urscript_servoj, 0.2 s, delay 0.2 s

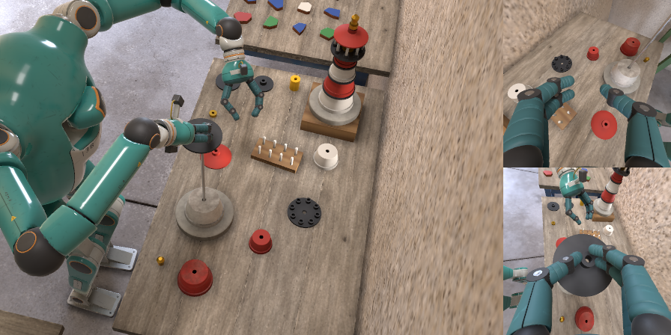R joints 95 71 -55 117 103 -54 75, 459 -35 403, 30 69 -66, 95 -17 26, 12, tips 0 -15 144, 12 10 144, -12 18 147. L joints 51 70 -30 107 -82 53 -113, 528 182 240, 38 -67 -64, -87 -49 0, 37, tips 0 28 145, 12 -27 147, -12 -26 147. Torso joints 468. Base. Camera 730 -881 1504, -9 57 -82, 97 22 4
servoj([1.6661, 1.2337, -0.9521, 2.0416, 1.8058, -0.9510, 1.3168]) # right
rq_move(230) # right
set_thumb([0.000, -0.015, 0.144]) # right
set_index([0.012, 0.010, 0.144]) # right
set_middle([-0.012, 0.018, 0.147]) # right
servoj([0.8843, 1.2267, -0.5237, 1.8726, -1.4342, 0.9296, -1.9792]) # left
rq_move(180) # left
set_thumb([0.000, 0.028, 0.145]) # left
set_index([0.012, -0.027, 0.147]) # left
set_middle([-0.012, -0.026, 0.147]) # left
set_torso([0.468])
set_base([0.000, 0.000, 0.0000])

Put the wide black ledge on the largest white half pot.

servoj([1.6427, 1.2452, -0.9621, 2.0777, 1.7448, -0.9151, 1.3239]) # right
rq_move(255) # right
set_thumb([0.000, -0.009, 0.142]) # right
set_index([0.012, 0.011, 0.144]) # right
set_middle([-0.012, 0.008, 0.144]) # right
set_thumb([0.000, 0.028, 0.146]) # left
set_index([0.012, -0.026, 0.147]) # left
set_middle([-0.012, -0.027, 0.147]) # left
set_base([0.000, 0.000, 0.0002])
